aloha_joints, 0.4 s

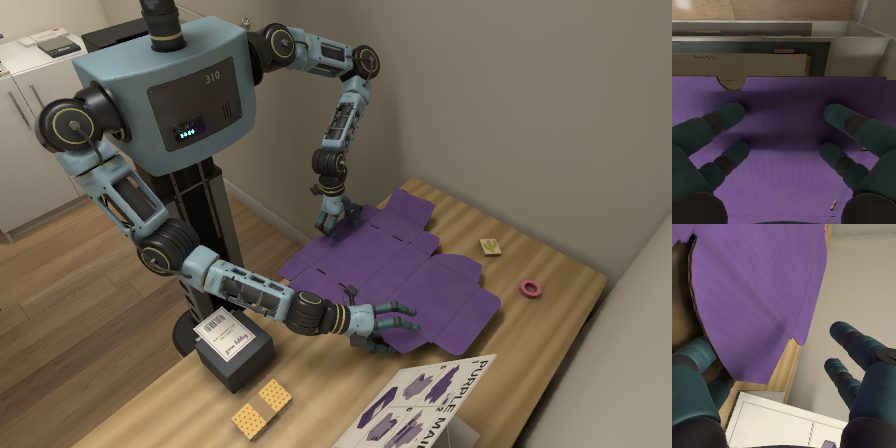R joints 29 -5 -26 51 64 -26 -62, 633 59 57, 63 66 -41, 28 29 91, 75, tips 19 -46 131, 19 46 131, -19 46 131, -19 -46 131. L joints 29 69 -79 130 29 -65 -17, 304 234 6, 22 0 -98, 0 100 0, 59, tips 19 38 120, 19 -38 120, -19 -38 120, -19 39 120. Torso joints 767. Base. Camera 864 -390 865, -49 52 -70, 73 68 0
[0.498, 1.207, -1.386, 2.264, 0.502, -1.137, -0.301, 0.53, 0.019, 0.038, 0.120, 0.019, -0.038, 0.120, -0.019, -0.038, 0.120, -0.019, 0.039, 0.120, 0.505, -0.085, -0.454, 0.894, 1.114, -0.446, -1.085, 0.68, 0.019, -0.046, 0.131, 0.019, 0.046, 0.131, -0.019, 0.046, 0.131, -0.019, -0.046, 0.131, 0.767, 0.000, 0.000, 0.000]

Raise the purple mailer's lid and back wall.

[0.494, 1.225, -1.373, 2.310, 0.386, -1.138, -0.243, 0.55, 0.019, 0.039, 0.122, 0.019, -0.039, 0.121, -0.019, -0.038, 0.120, -0.019, 0.037, 0.121, 0.520, -0.123, -0.467, 0.866, 1.064, -0.421, -1.045, 0.67, 0.019, -0.046, 0.131, 0.019, 0.045, 0.131, -0.019, 0.045, 0.131, -0.019, -0.046, 0.132, 0.767, 0.000, 0.000, 0.000]
